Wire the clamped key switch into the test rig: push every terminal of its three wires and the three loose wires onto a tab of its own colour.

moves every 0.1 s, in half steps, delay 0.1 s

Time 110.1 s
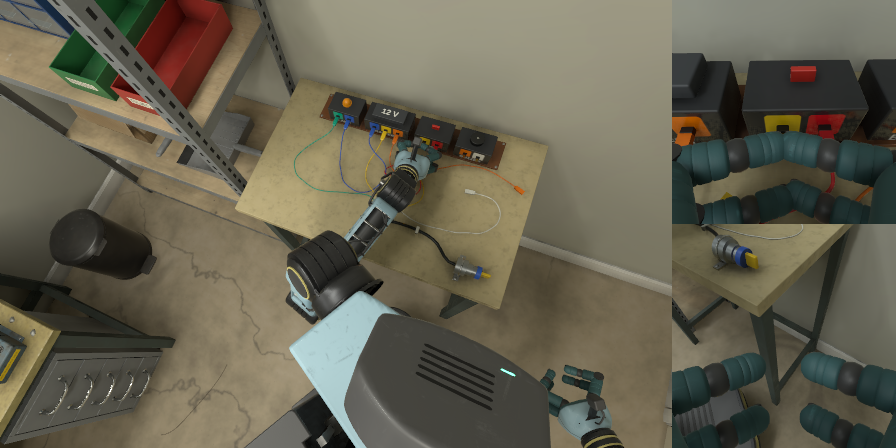C571 R587725240481557580597500523018t519483609i519517609m481517609r481483609e572675126 L529734376535552578591501459000t519504606i519495605m481499605r481507610e460720277

L503500510t500486488i500520481
L504498511504502499500t500489490i500518484m500515485r500481478
L501498510513500494500t500492492i500514487m500511489r500484482
L500498506522500491500t500495495i500510491m500507493r500488487
L498498501527500487500t500498497i500506495m500503496r500493491
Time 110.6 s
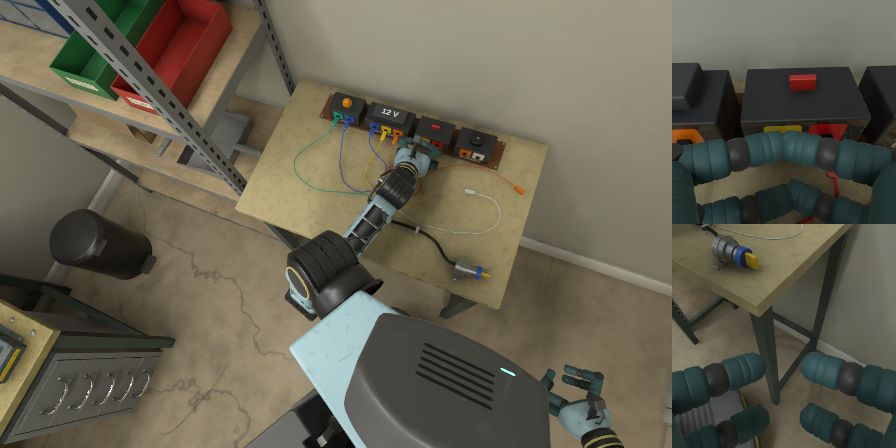C571 R587726240481557580597500523018t519483609i519517609m481517609r481483609e572675126 L529734378537549579591501458000t519504607i519495606m481498605r481507610e460720278

L499498498528500489500t500501500i500501499m500498500r500498496
L501498504520500491500t500503501i500497501m500495502r500502498
L504498511t500503501m500495503r500502499
L507500521
L508500527t500497497i500505496m500504497r500494495
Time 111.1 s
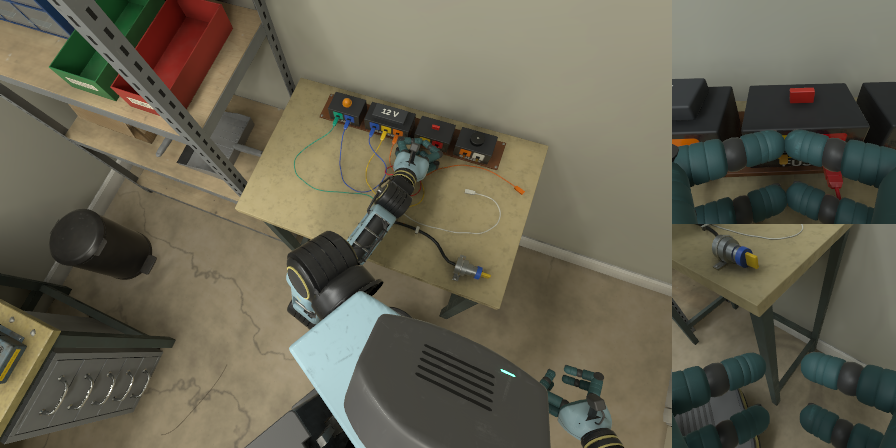C571 R587725240481557580597500523018t519483609i519517609m481517609r481483609e572675126 L530733379539535585591501458000t519508608i519492607m481494606r481509608e461720272

L507498523t500488491i500514487m500514488r500485487
L504500511t500500501i500499502m500500502r500499502
L496498493t500501503i500498504m500499504r500500504e489498499
L491500480t500500503i500499504m500500504e485496486
L490500476i500501502r500497501e485496480
